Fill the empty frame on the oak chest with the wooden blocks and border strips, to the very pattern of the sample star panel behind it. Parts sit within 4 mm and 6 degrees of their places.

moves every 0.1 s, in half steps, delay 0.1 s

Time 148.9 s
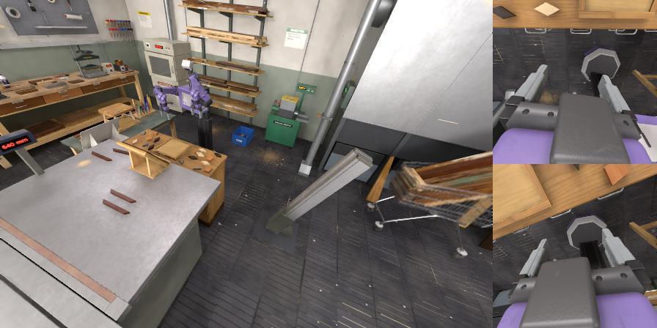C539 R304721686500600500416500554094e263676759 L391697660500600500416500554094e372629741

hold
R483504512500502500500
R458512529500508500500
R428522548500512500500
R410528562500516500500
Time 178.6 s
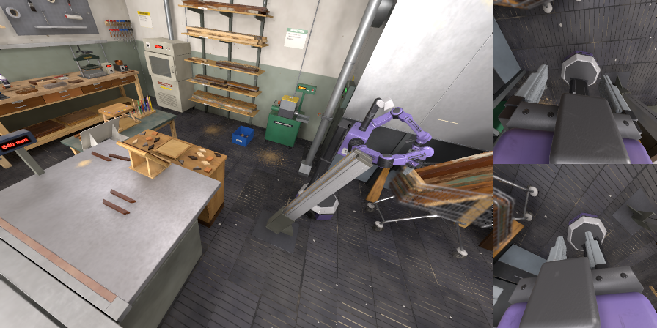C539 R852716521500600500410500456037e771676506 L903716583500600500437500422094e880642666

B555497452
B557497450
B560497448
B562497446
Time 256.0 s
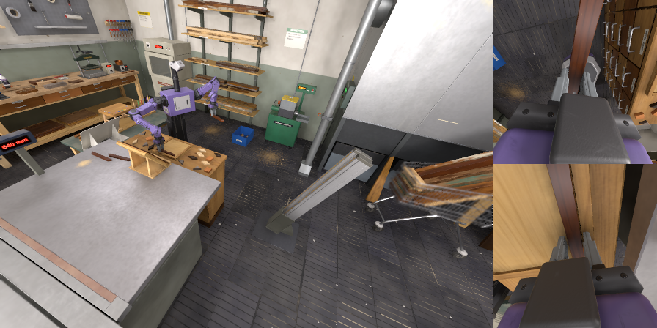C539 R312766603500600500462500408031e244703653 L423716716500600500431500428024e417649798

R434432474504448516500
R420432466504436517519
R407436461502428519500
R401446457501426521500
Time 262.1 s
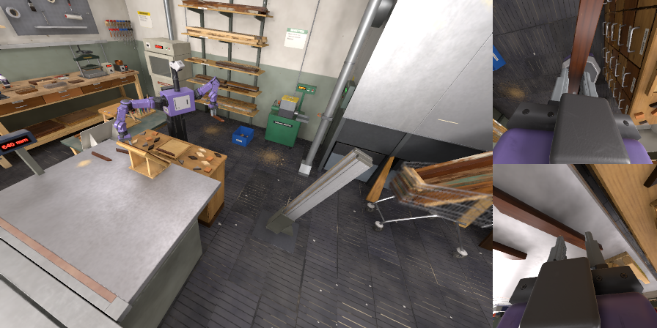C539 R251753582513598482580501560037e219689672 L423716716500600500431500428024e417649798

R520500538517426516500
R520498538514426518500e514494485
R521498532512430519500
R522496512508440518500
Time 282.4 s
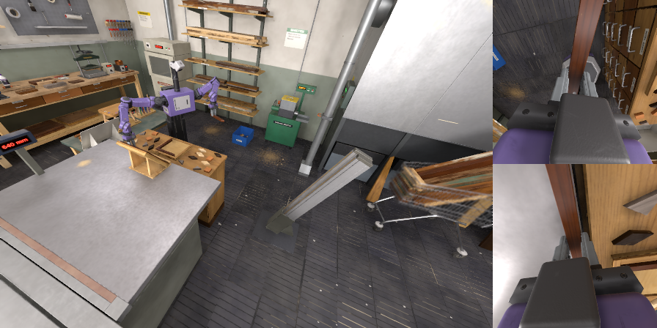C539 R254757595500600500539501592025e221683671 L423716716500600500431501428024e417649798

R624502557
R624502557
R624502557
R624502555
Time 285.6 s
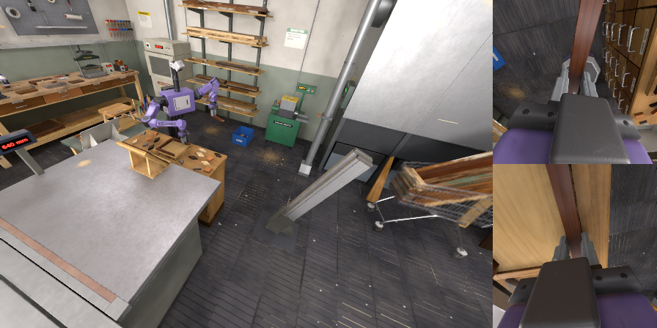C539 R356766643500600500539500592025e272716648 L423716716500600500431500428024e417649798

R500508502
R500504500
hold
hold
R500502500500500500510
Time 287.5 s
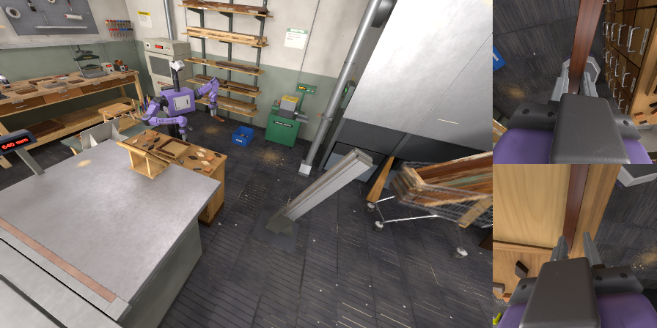C539 R358757646500600500496500600031e274711647 L423716716500600500431500428024e417649798

R516466520500420500500
R516466520500420500500
R516466520502418500500
R516466518500418500500e521472497
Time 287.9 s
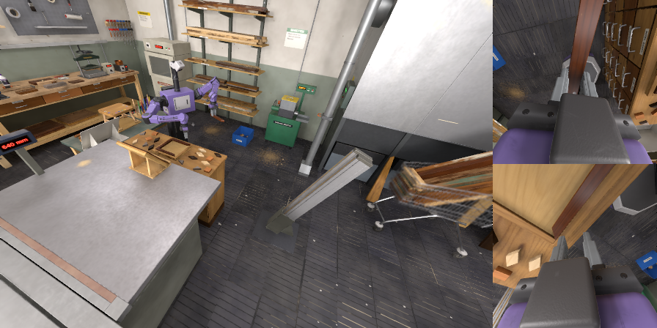C539 R361752649500600500451501587031e277706646 L423716716500600500431500428024e417649798

R516466518500420500500e517478498
R516466520500420500500
R516466520500420500500
R516466518500420500500
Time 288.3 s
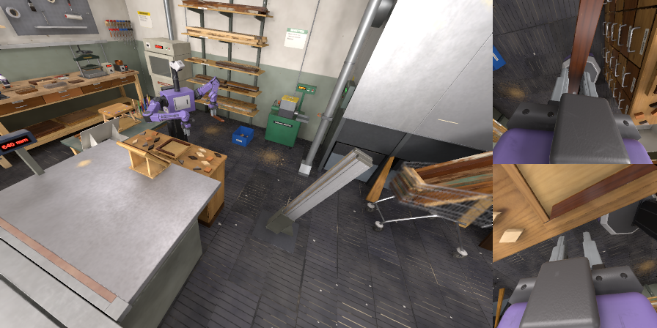C539 R364746652500600500416500555031e280702645 L423716716500600500431500428024e417649798

R514466518500420500500
R514468518500422500500
R514470518500428500500
R513474515500436500500
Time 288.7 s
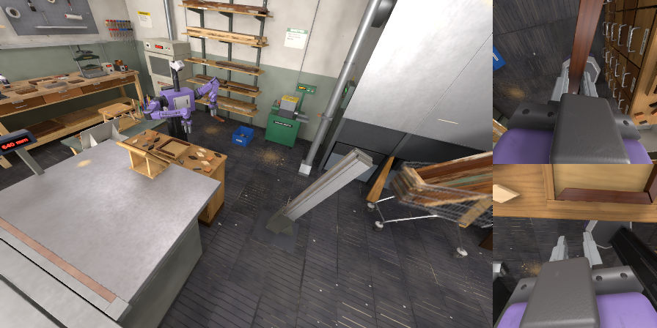C539 R366740656501600500401501511031e283696645 L423716716500600500431500428024e417649798

R511476513500446500500e516486502
R508482510500458502500
R504488507500470500500
R503492505
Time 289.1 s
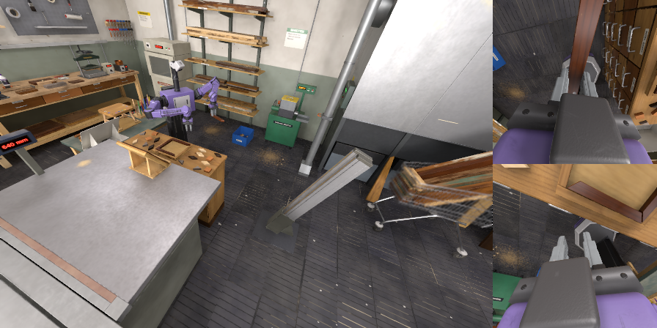C539 R368736658500600500402500480031e286693646 L423716716500600500431500428024e417649798

R501496502500492500500
hold
hold
hold
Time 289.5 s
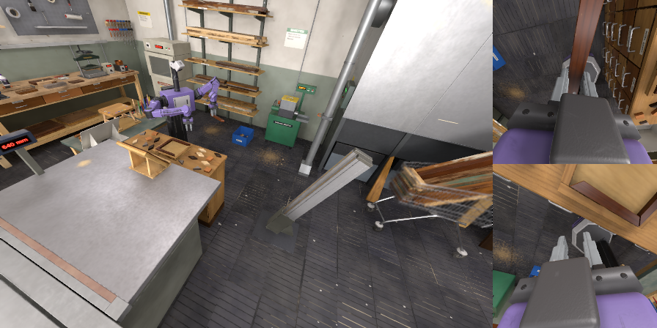C539 R369736658500600500403500475031e286692646 L423716716500600500431500428024e417649798

B500500501
B500500507
B501500518
B501500532
L503500503 B501500545
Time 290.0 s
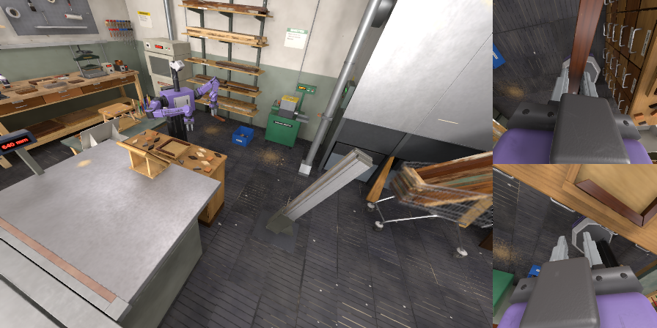C539 R372736660500600500404500472031e289692645 L425716719501600500433501426024e417649801

R503500503 L503500505 B502500555
B502500564
R501500502 B502500570
L500500502 B502500575
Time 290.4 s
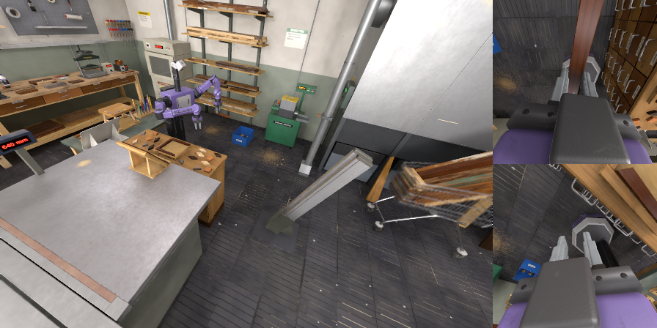C539 R392736673500600500410500456031e310692644 L434716740500600500447500415024e412649817

B503500577
B503500577
B503500575
R500498500 B502500570
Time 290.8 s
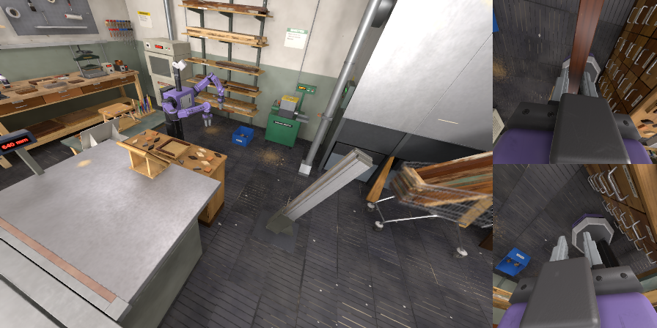C539 R413736694500600500423500437031e340692647 L439716770500600500467500406024e400649840

L498498500 B502500563
B502500554
B501500543
R499500498 B501500531
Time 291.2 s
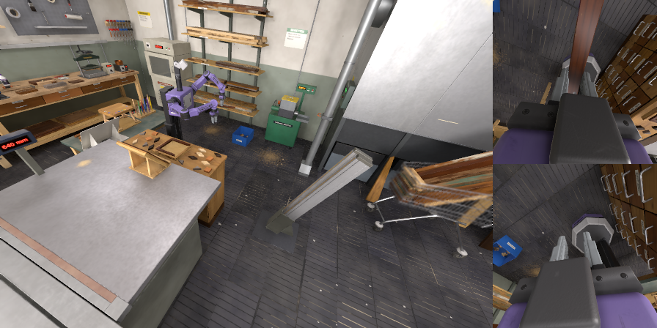C539 R427736714500600500435500424031e364692656 L438716793500600500485500401024e387649856

L499498496 B501500518
R497500495 L499498494 B502500504
B508500491
B519500479
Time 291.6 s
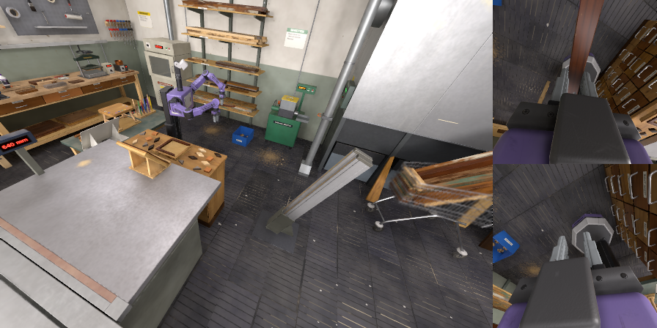C539 R429736719500600500438500421031e372692659 L438716798500600500489500401024e382649860

B531499467
R507506496 B541498456
L510504494 B550498448
B558497442
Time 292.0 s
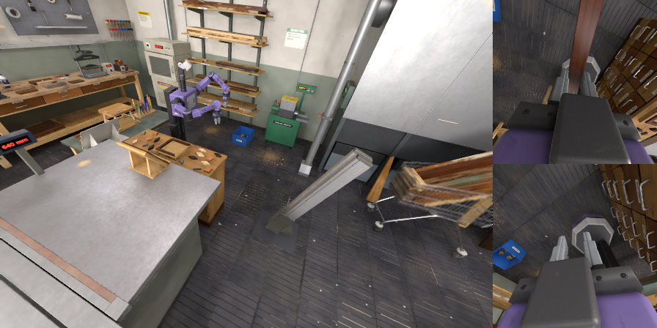C539 R436736704500600499430500428031e372692652 L454716782500600500478500402024e401649851

R499500496 B563496435
R499500496502502500500 B566496431
B567496431
B566496431
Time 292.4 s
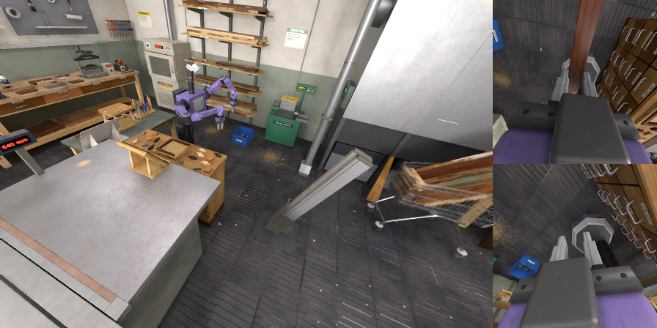C539 R447736675500600500418500443031e374692637 L479716747500600500460500408024e440649827

R498500500500500500500 B564496433
B559496439
B552497447
R498498501 B543498457
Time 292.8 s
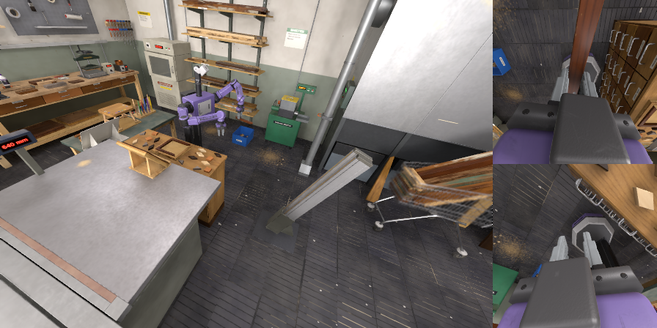C539 R452736644500600500408500461031e372692621 L497716709500600501443500418024e475649794

B533498467
R499496506 L496496507 B522499476
B511499489
R499496506 L496496507 B503499495
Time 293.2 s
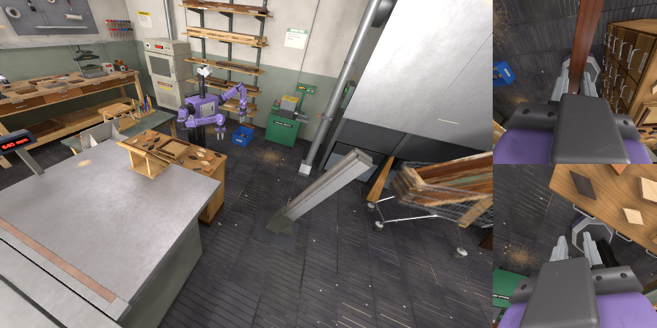C539 R452736629500600501405500469031e370692612 L503716690500600501435501424024e491649773

B500499491
B499499481
B500499472
R497502495 B500499464
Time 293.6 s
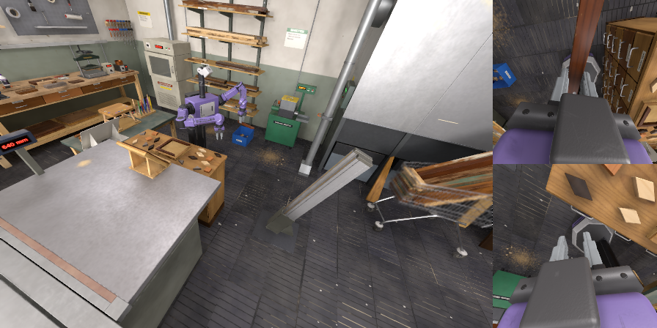C539 R449736628500600500404500472031e368692612 L502716687500600500433500426024e492649770

B500499457
B500499450
L498498501 B500499444
B500499439
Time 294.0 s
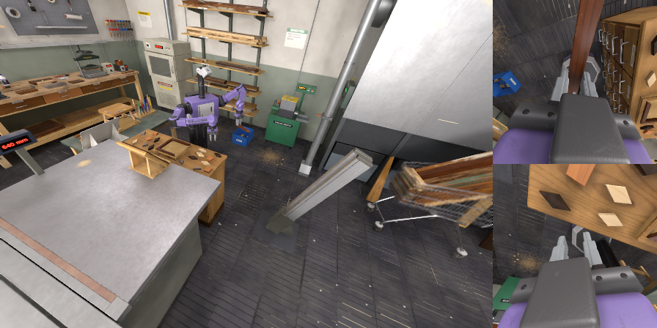C539 R433736619500600500401500486031e352692615 L493716671500600500424500435024e495649756

B500499433
L499500498 B500499428
R496500499 B500499424
B500499421
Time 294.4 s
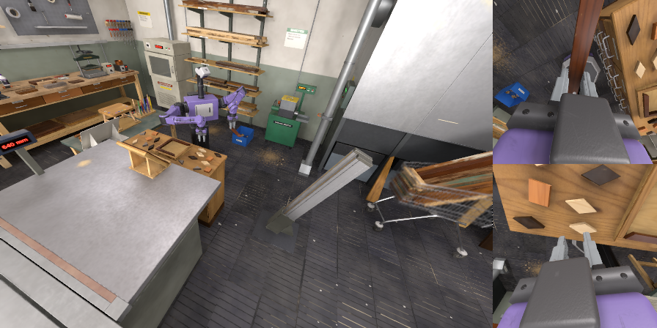C539 R407736611500600500400500506031e328692623 L477716649500600500412500452024e496649734

B500499418
L498498500 B500499416
B499499415
B499499416
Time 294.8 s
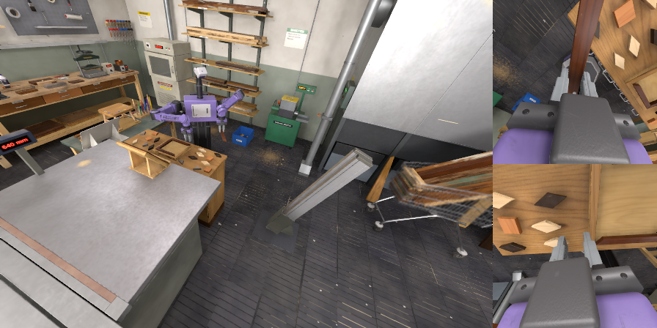C539 R375736609500600500405500530031e301692639 L452716629500600500403500475024e491649706

B499499416
B500499418
B500499420
B500499424
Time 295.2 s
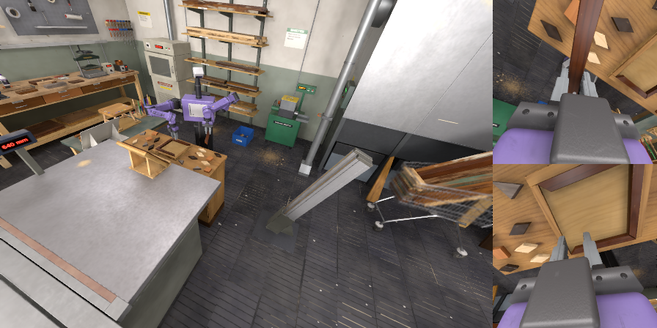C539 R342736615500600500415500553031e278692662 L422716615500600500400500500024e479649680

B499499428
B499499433
B499499438
R502498500 B499499444
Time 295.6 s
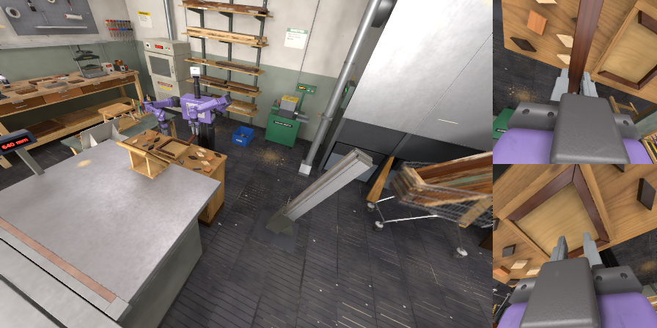C539 R317736626500600500428500569031e264692686 L395716609501600500402501520024e464649660

L502500500 B499499451
R502500499 B499498458
L504500501 B499498466
B499498474
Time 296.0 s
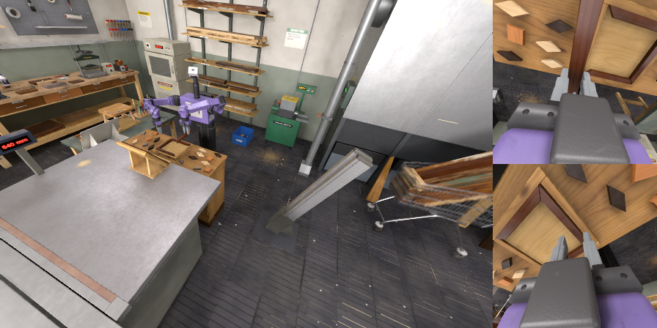C539 R302736636500600500438500579031e257692705 L376716609501600500406501534024e451649649

B500498482
R504500499 L504498499 B500498490
hold
hold
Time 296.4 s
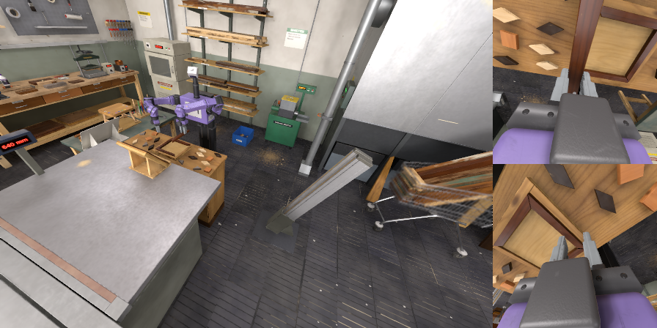C539 R297736640500600500442500581031e255692712 L370716609501600500408501538024e445649645

R502498500
hold
hold
hold
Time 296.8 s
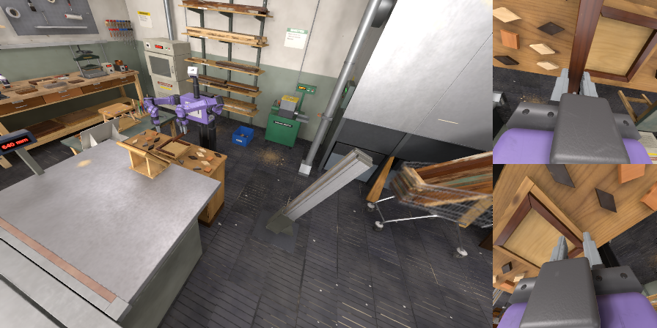C539 R298736639500600500442500581031e256692712 L371716609500600500408500538024e446649646

L500500500
hold
hold
R473512502500522500519 L495528511 B500500500
R444524501500546500500 L488560522
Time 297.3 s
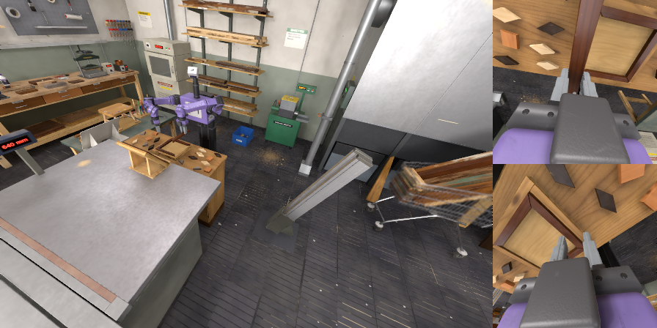C539 R297736639500600500442500582033e256692712 L371716609500600500408500538024e446649646

R416536500500566500500 L484592533e490522481
R403540499500578500500 L481606536e485526478
R397544499500582500500 L480614538e480530474
R397544499500584500500 L482614541e473530475
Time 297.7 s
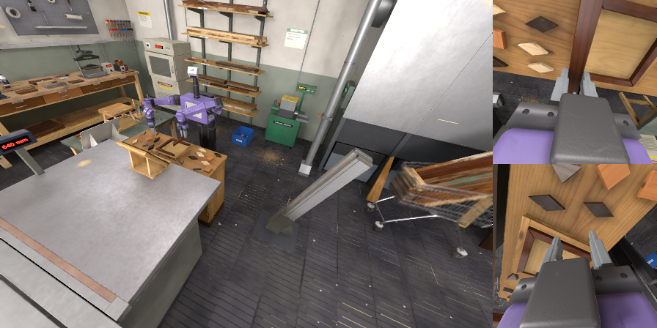C539 R284742639500600500477500597050e253695716 L368731615501600500408501538024e444652643

R397544499500584500500 L482610539e471530476
R397544501500584502500 L483602537e468530478
R395544501500584502500 L484588531
R395544501500584502500 L487574528
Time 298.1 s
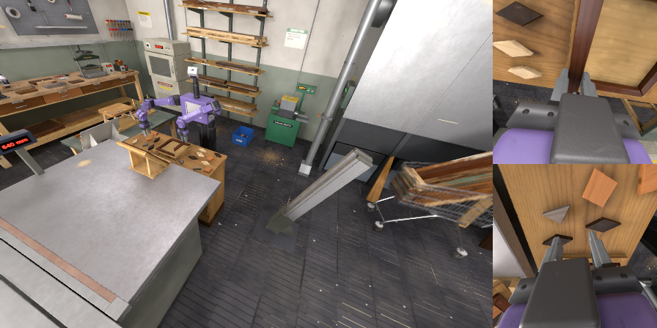C539 R266749639500600500526500597050e251700721 L365750621501600500408501538024e439657639

R397542499500584500500 L491556520500500502500
R397542499500584500500 L494540515
R401542500500582502500 L498522508
R405540501500578502500e506524493 L499510504
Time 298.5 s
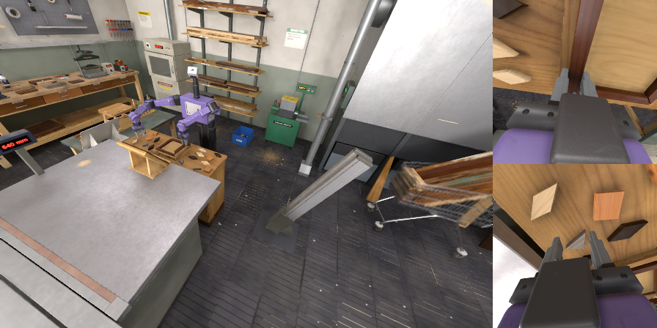C539 R249757639501600500569499572050e251703723 L364759624500600500408500538024e434660637

R416536500500568502500
R430530499500558502500
R447524499500544502500
R461516499500532502500
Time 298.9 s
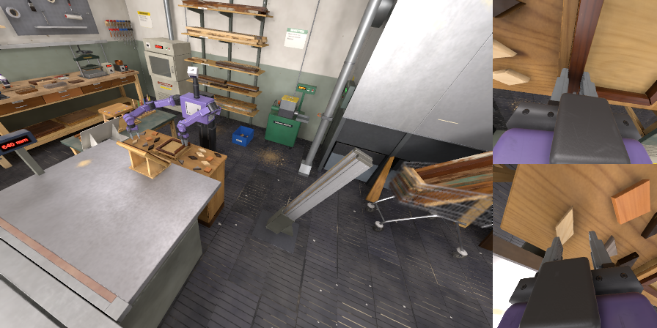C539 R234763639500600500592500540050e252706721 L363760625500600500408500538024e434660636

R477508501500520500500
hold
hold
hold
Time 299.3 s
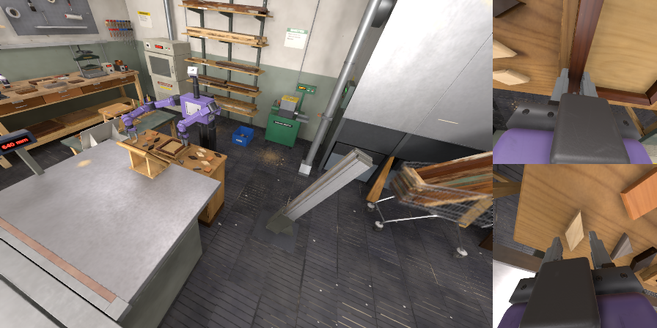C539 R230764639500600500596500529050e253707720 L364760625500600500408500538024e434660636

R500510498500498502500 L500506500
R501522496 L500514502
R501532494 L500520502
R501534496 L500522502
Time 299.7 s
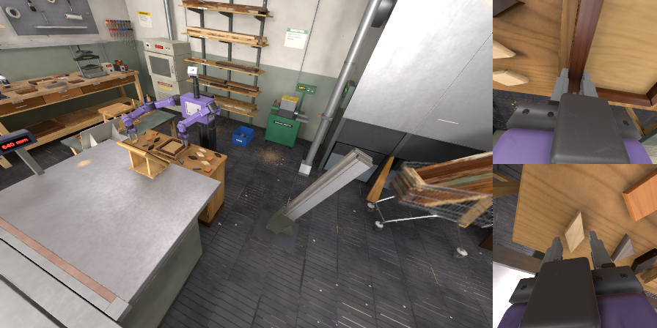C539 R230766639500600500596500529050e253708719 L364762625500600500408500538024e433661636

R500530498 L500522500e498516491
R500526500 L502524500e498518491
R500518500 L502522500
R500514500 L500518500
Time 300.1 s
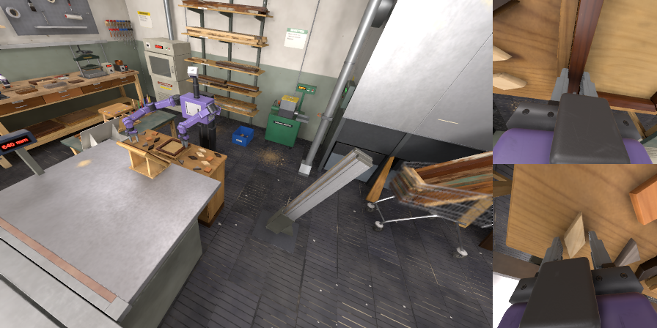C539 R231771638500600500596500529050e254710718 L364766625500600500408500538024e432663635

L500512500
R500504500 L500508500
hold
hold
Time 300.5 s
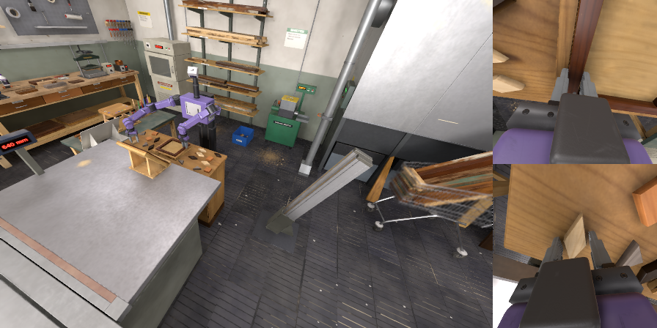C539 R230773638500600500596500529050e254710718 L363767625500600500408500538024e432664634

L500500500
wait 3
R500498500498500500478 L500500500500500500510
L500500500500500500506
hold
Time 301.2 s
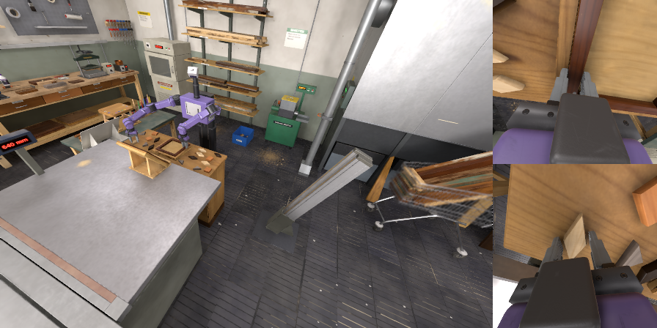C539 R231773638500600500596500529043e254711718 L364767625500600500408500538035e432664634

hold
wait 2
R500484500 L502488500
R506470501500498500500 L506476499500502500500
R533460500500490500500 L530470497500514500500
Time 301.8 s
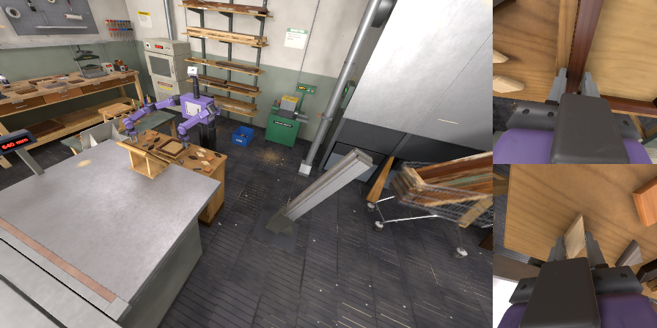C539 R230772638500600499596500529037e254710719 L364767625500600500408500538030e432664635

R566460498500482500500 L560472492500528500500
R598464493502474500500 L595480484500542500500e605510507
R619468492502468500500 L618490480500554500519
R629476493502466500500 L629498476502560500500
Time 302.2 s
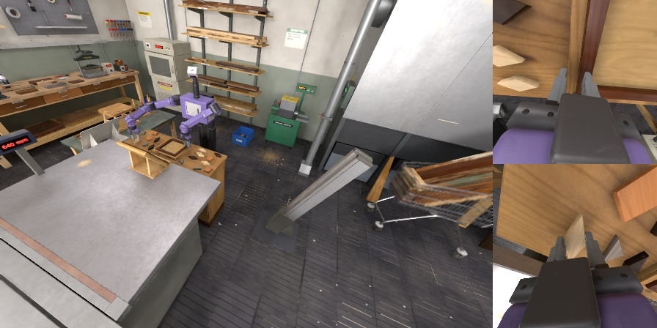C539 R239766638500600499593501537037e253708721 L371762623500600500413500550030e442662636

R632482491500466500500 L631504477500562498500
R631486493500466498500e508506485 L631504477500562498500e632546543
R631488493500464498500 L631506479500564498500e631556553
R633488494500464498500 L633506477500564498500e628566565
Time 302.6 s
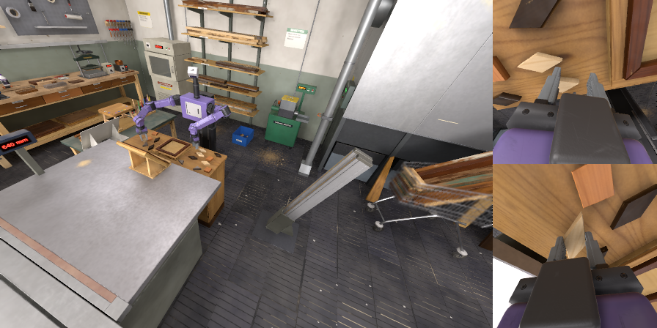C539 R261762636499600499583501555037e253707720 L393762619499600500436500577049e465668641

R634486492500464500500 L635506478500564498500e620574575
R634486492500466500500 L636506476500562498500
R631490493500466498500 L631506477500562498500
R631492493500466498500 L627508480500560498500
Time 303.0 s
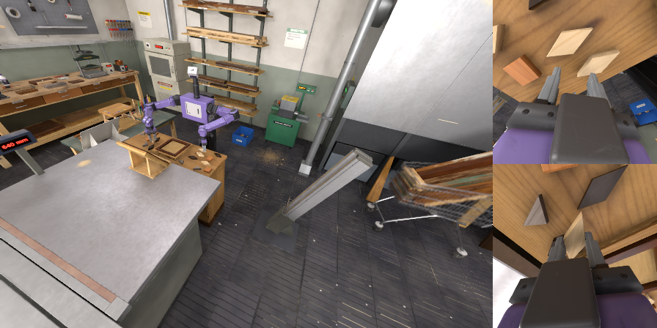C539 R284760635499600499570501572037e256708714 L416763615499600500469499595049e486680653

R629496493500466498500 L620508480499558498500
R628498492500466500500e541506444 L605506483500550498500
R619500492500468500500e544510445 L590506485500542498500
R604502495500472500500 L571504489500532498500
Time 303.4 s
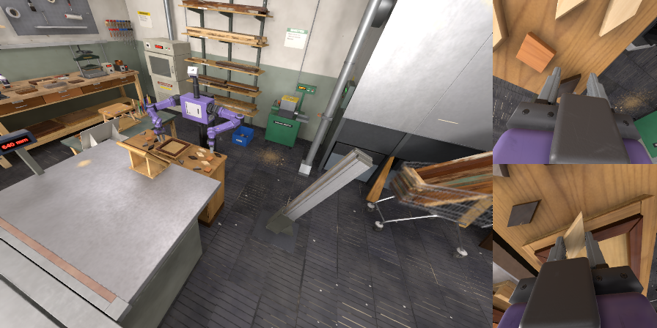C539 R306759634499600500554501584037e261708705 L436764612499600500502500600049e498698668

R587504497500478500500 L552502490499524498500
R566506498500482500500 L531500493499514498500
R548506497500486498500
R527504498
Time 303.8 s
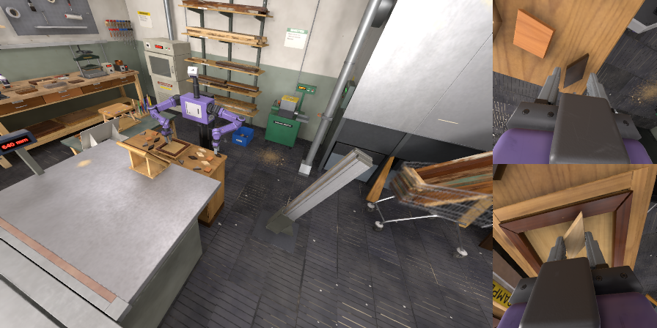C539 R322760633499600500541501591037e268709698 L446764610500600500518500598049e500707675

hold
hold
R500500500
hold
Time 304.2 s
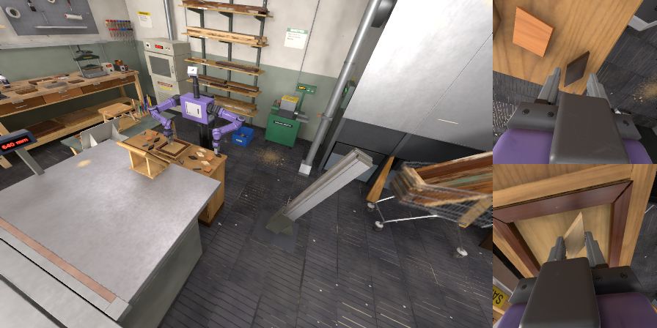C539 R325761633500600500538500592037e270709696 L446764610500600500519500598049e500707675

hold
R500506498 L501510502
R501514496 L501520504
R501520496 L501530506
R501522496 L499534504
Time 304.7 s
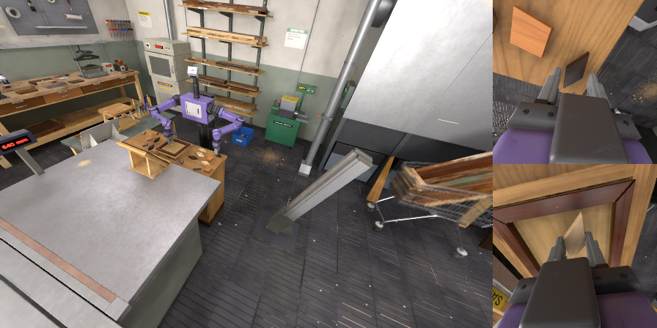C539 R325762632500600500538500592037e270710696 L446766611500600500519500598049e500707675

R500522498 L500532502
R500520500 L500526500
R500518500 L500520500
R500516500 L500512500
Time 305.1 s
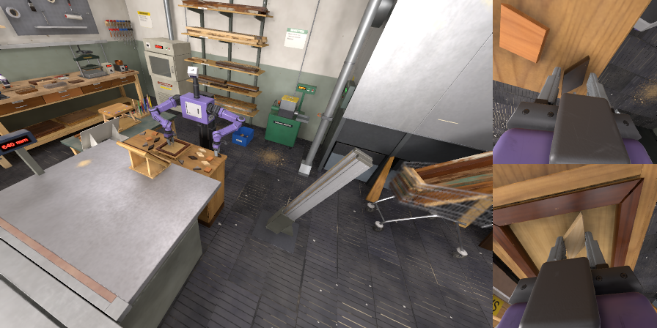C539 R326766632500600500538500592037e271712696 L446772611500600500519500598049e500707675

R500512500
R500508500 L500502500
R500504500
hold
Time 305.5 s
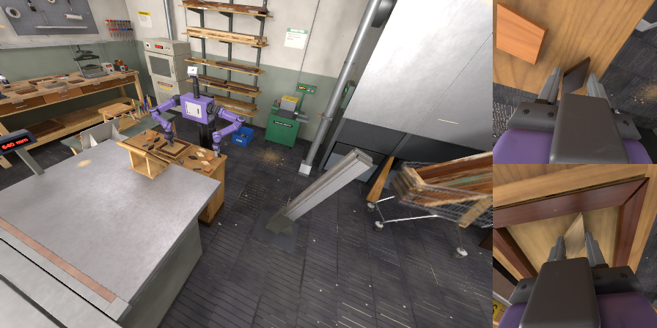C539 R326768632500600500538500592037e271713696 L447773611500600500519500598049e500707675

hold
hold
R500500500500500500510 L500500500500500500478
R500500500500500500506
hold
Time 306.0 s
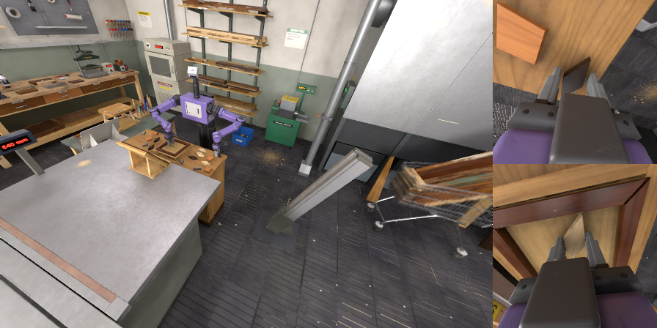C539 R326768632500600500538500592048e271713696 L447773611500600500519500598048e500707675

hold
hold
hold
R500486502 L500484500
R495474505500504500500 L494468501
